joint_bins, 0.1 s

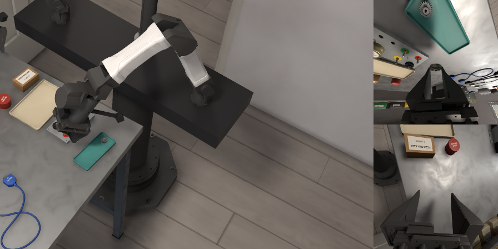R joints -35 8 130 36 57 67, 350 -350 882, 38 40 -84, 92 -26 29, 75. L joints 29 24 97 29 85 -9, 452 78 888, 39 -31 -87, 63 78 1, 27. Camera 1171 717 2297, -55 -22 -80, -53 84 13

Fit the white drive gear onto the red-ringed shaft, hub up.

128 128 128 128 128 128 255 130 129 126 130 122 117 56
